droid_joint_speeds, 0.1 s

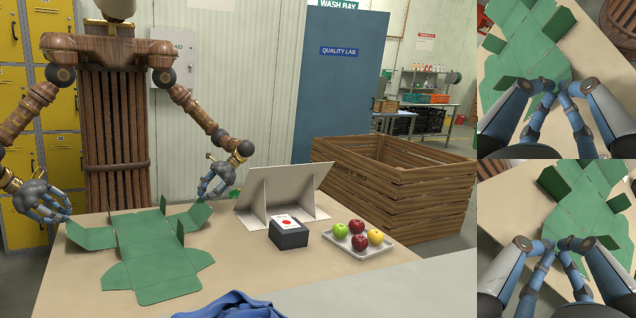R joints 75 43 -82 98 88 -88 17, 602 -251 100, -2 72 -70, 100 3 0, 13, tips 0 -16 179, 16 0 178, 0 16 179, -17 0 179. L joints 83 43 -84 100 88 -89 16, 582 297 99, 3 -72 -70, -100 -5 0, 13, tips 0 16 179, 16 0 179, 0 -16 179, -17 0 179. Torso joints 375. Base. Camera 1842 -153 682, -86 42 -29, 42 91 5

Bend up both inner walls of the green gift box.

[-0.21, 0.04, 0.06, 0.39, -0.02, 0.08, 0.54, 0.93, 0.000, 0.000, 0.000, 0.000, 0.000, 0.000, 0.000, 0.000, 0.000, 0.000, 0.000, 0.000, -0.19, 0.02, 0.05, 0.40, -0.02, 0.07, 0.53, 0.93, 0.000, 0.000, 0.000, 0.000, 0.000, 0.000, 0.000, 0.000, 0.000, 0.000, 0.000, 0.000, 0.006, 0.000, 0.000, 0.00]
